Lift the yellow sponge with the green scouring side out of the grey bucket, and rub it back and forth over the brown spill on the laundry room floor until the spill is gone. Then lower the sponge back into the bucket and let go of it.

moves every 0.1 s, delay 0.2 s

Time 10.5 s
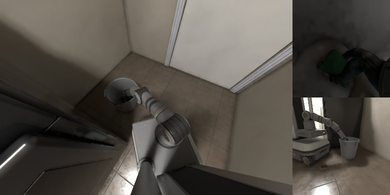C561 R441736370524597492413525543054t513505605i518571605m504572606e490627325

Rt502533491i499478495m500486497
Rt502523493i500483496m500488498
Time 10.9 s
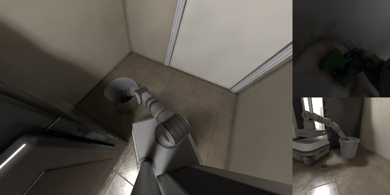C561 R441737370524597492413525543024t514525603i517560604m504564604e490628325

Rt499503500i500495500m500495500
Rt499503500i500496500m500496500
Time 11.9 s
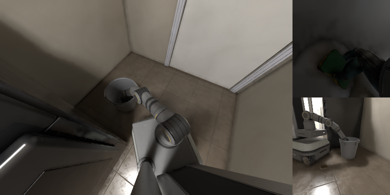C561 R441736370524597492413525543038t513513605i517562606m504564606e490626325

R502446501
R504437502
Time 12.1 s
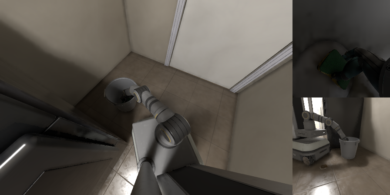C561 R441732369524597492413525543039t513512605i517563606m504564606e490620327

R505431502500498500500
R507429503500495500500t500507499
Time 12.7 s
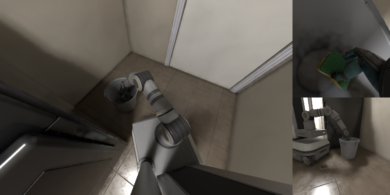C561 R443701371524597494411524538039t513511605i517563606m504564606e496590328

R523432509499485501500
R529434510499484502500
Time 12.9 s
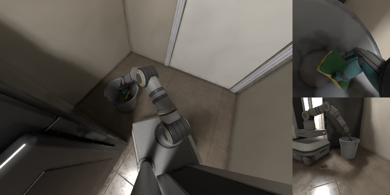C561 R446690372523597496408523531039t513511605i517563606m504564606e501583328

R535438512499483502500
R544445513499482502500
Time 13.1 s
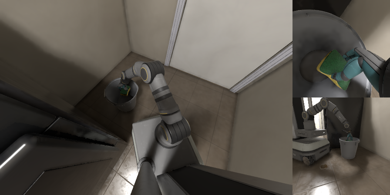C561 R449679373523597497406523524039t513511605i517563606m504564606e507577327

R551453514499482502500
R559466514499481502500
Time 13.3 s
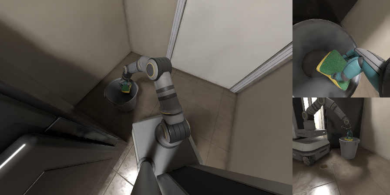C561 R455670375522598499404522515039t513511605i517563606m504564606e514572326

R565479513499481502500
R569494510499481502500e538499501
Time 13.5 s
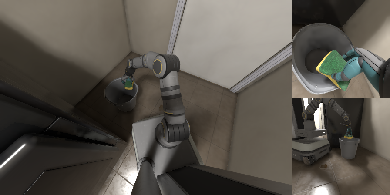C561 R463662377521598501402521505039t513511605i517563606m504564606e521570325

R570506507499481502500
R569517504500481502500
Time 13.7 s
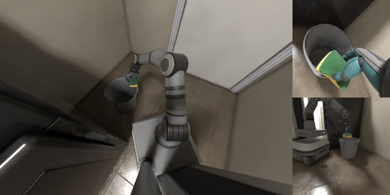C561 R473659380520598503402520494039t513511605i517563606m504564606e528569325

R567526501500481502500
R564532498500481502500
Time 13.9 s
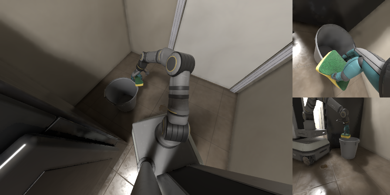C561 R484660381518598504403518484039t513511605i517563606m504564606e533571326

R561538495499481502500
R558542492499481502500
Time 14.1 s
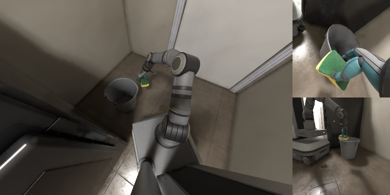C561 R495665381516598506405517474039t513511605i517563606m504564606e539573327

R556546490499482502500
R553548489500483501500
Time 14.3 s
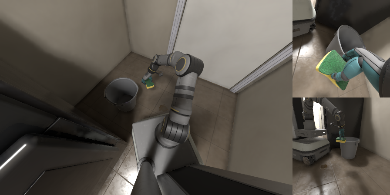C561 R504671380514599508408516464039t513511605i517563606m504564606e543578328

R551550487500483501500
R548552485500484501500
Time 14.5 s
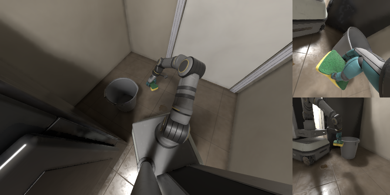C561 R513678379512599508412515455039t513511605i517563606m504564606e547582329

R546554484500485501500
R543555483500486501500
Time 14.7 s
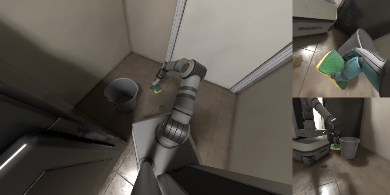C561 R521686377511599510416514447039t513511605i517563606m504564606e551588330

R541556482500488501500
R539558481500490501500
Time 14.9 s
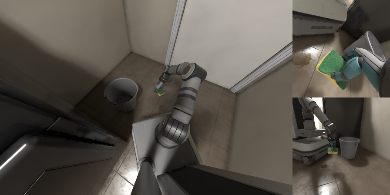C561 R528695374509599510421513441039t513511605i517563606m504564606e554594331

R536559481500493501500
R534561480
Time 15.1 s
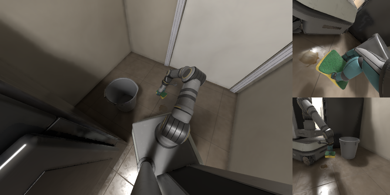C561 R534704372507599511425513435039t513511605i517563606m504564606e556600331

R531560481
R527556482
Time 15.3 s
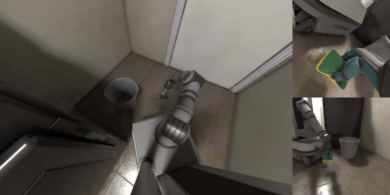C561 R540713369506599511427512432039t513511605i517563606m504564606e558608331

R521549485
R516541488
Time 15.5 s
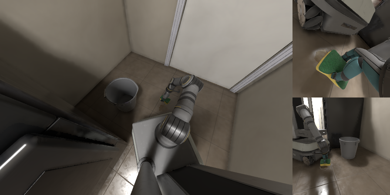C561 R545723366506599511428512432039t513511605i517563606m504564606e559615330

R511532492
R507523495
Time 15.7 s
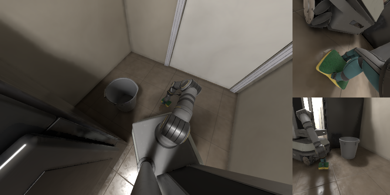C561 R548731363506599511428512432039t513511605i517563606m504564606e560622329

R503516497
hold
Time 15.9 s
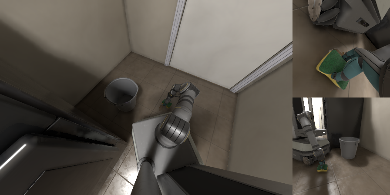C561 R550736362506599511428512432039t513511605i517563606m504564606e559626328

hold
hold
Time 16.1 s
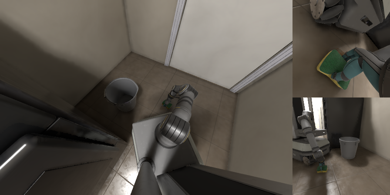C561 R551738362506599511428512432039t513511605i517563606m504564606e559628328

hold
hold
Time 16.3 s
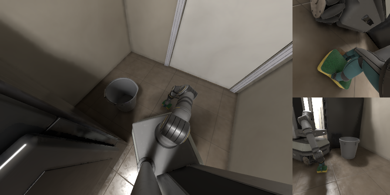C561 R551739362506599511428512432039t513511605i517563606m504564606e559628328

R489500489
R476500477
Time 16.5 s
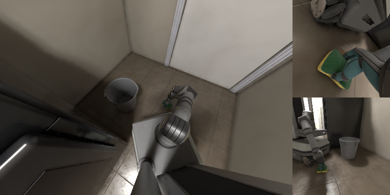C561 R551739362506599511428512432039t513511605i517563606m504564606e559628328

R463500464
R455500456m500497499
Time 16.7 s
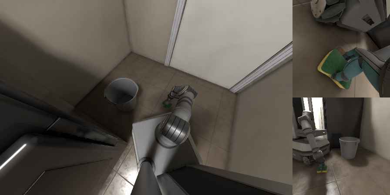C561 R550739360507599512428513432040t512510605i517563606m504564606e559626328

R457500451
R467500452
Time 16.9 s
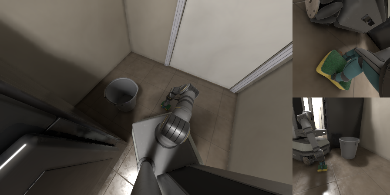C561 R544739355507599512428513432041t512509605i517562606m504563606e560621329

R493500469
R520500490
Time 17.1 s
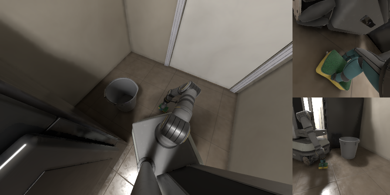C561 R537739348507599512428513432041t512509605i517562606m503563606e560618329

R540500515
R548500531499500500500
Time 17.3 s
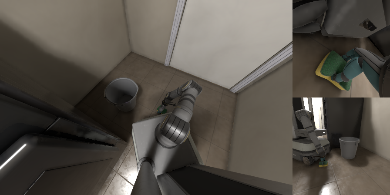C561 R536739343507599512428513432041t510509604i517562606m503563606e562617329

R545500543
R534500544
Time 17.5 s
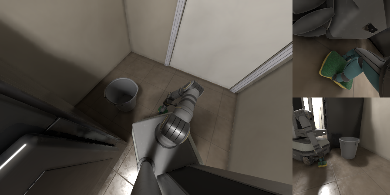C561 R542739345506599511428512432039t510512604i517563606m503564606e564619327

R507499529
R479499508
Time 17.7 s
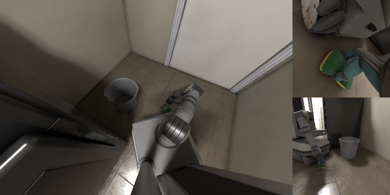C561 R549739352506599511428512432038t512512605i517563606m503564606e563623327

R459500484
R451500469
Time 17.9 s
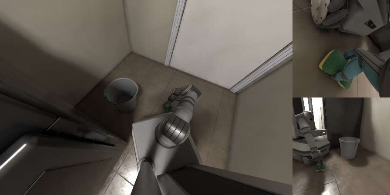C561 R551739357506599511428512432038t513512605i518563606m503564606e561625328

R449500464
R452500470
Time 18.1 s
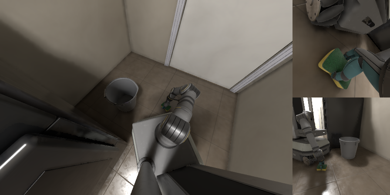C561 R544739354507599511428513432040t514511605i517563606m503564606e560621329

R471500495
R493500521
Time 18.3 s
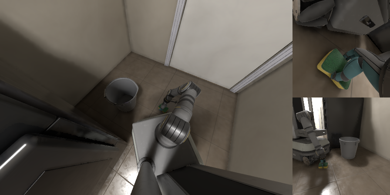C561 R536739348507599511428513432040t514510605i517563606m503564606e559619330

R518500540
R535500547
